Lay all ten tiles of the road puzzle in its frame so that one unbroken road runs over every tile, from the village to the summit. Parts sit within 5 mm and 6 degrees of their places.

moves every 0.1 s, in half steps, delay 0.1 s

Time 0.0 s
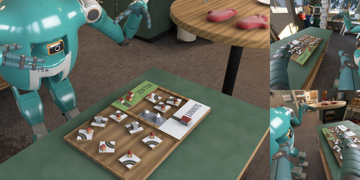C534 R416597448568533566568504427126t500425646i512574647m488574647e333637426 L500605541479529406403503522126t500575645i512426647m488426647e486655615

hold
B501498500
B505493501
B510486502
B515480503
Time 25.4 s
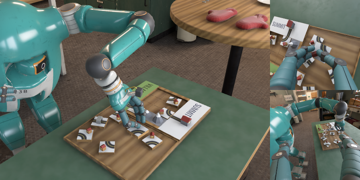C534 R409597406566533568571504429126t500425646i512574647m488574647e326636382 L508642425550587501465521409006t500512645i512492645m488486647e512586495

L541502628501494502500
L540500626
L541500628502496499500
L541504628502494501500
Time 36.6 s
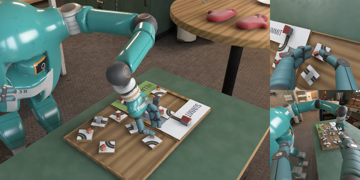C534 R409597406566533568571504429126t500425646i512574647m488574647e326636381 L518650420548588500461521410018t500519645i512483646m488483646e511591491

L498506501499502498500
L498514501
L498520501500502500500
L500522500500502500500t500496500i500503500m500504500
L500518500i500504500
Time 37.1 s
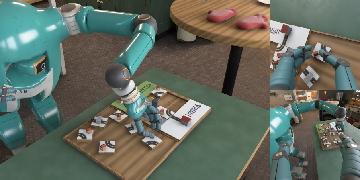C534 R409597406566533568571504429126t500425646i512574647m488574647e326636381 L518652420548588499460521411018t500519645i512483646m488483646e511592491

L500512500t500496500m500504500
Lt500496500i500504500m500504500
Lt500498500i500501500m500501500
Lt500497499i500501500m500503499
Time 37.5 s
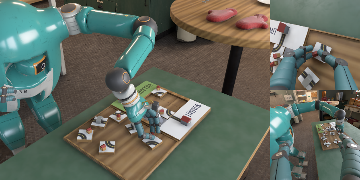C534 R409597406566533568571504429126t500425646i512574647m488574647e326636381 L518655420548587498460521411010t500514646i512488646m488487647e511593491

Li500500499
Lt500495498i500502499m500505498
hold
Lt500496499
L500492500
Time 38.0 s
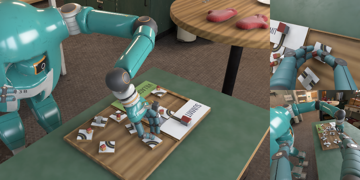C534 R409597406566533568571504429126t500425646i512574647m488574647e326636381 L518655420548587499460521411008t500513645i512490645m488487646e511593491

L500482500
L500468500
L499460504
L498456521498498499500
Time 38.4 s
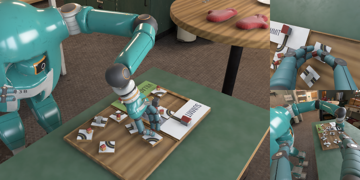C534 R409597406566533568571504429126t500425646i512574647m488574647e326636381 L518650420548587498460521411007t500513645i512490645m488487647e511591491

L496458545498496499500
L494468573497494497500
L490478596497492497500
L488490612497492497500
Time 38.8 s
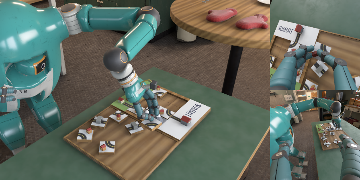C534 R409597406566533568571504429126t500425646i512574647m488574647e326636382 L516642434551586498464519409007t500513645i512490645m488487647e515586504

L489498615497490497500
L490506617497490497500
L489512613497490497500e502486593
L487520601499492496500e498488582
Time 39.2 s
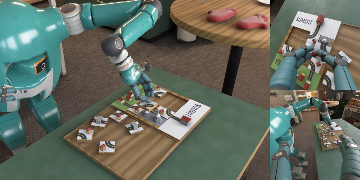C534 R409597406566533568571504429126t500425646i512574647m488574647e326637381 L514643459553585498470517406007t500513645i512490645m488487647e517583525

L489524586499492496500e494492566
L494528558e497502547
L498528528e500510523
L500520508e502508506
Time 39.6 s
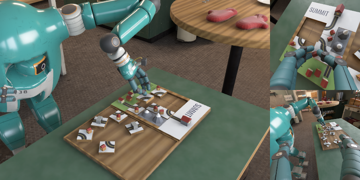C534 R409597406566533568571504429126t500425646i512574647m488574647e326637381 L513647472555583499474517405007t500513645i512490645m488487647e517583535

L499516502e501506498
L500508500
hold
hold
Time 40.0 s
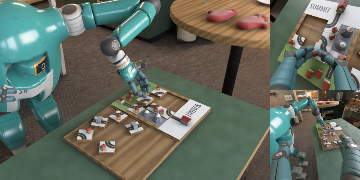C534 R409597406566533568571504429126t500425646i512574647m488574647e326637381 L513650473555584500474517405007t500513645i512490645m488487647e517584536

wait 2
L500502500496500499500
L498506501493500498500
L498512501
L500514500
